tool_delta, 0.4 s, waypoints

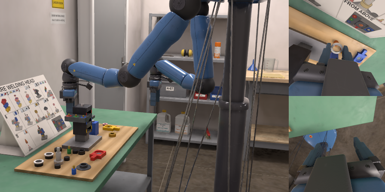R 70 425 1848, 0 100 0, 24 0 97, 94. L -332 426 1540, 0 100 -1, -4 1 100, 35. Base. Camera 1395, 1 21 98, 100 -3 0

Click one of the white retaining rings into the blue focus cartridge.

R500500500500500500500 L446582523499500556496 B500500500
